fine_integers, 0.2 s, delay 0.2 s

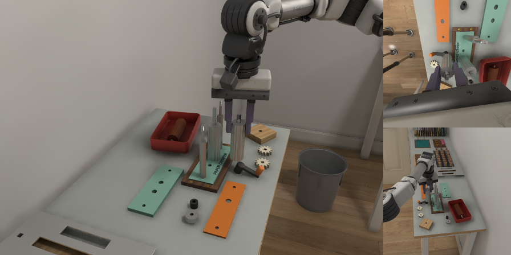R 675 168 115, 0 0 -100, 93 37 0, 29. Base. Camera 449 726 451, 46 -74 -49, -86 -51 -2
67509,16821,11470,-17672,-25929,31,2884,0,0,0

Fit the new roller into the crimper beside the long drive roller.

71922,19517,10539,-17330,-26142,-50,42,-1,-13,0
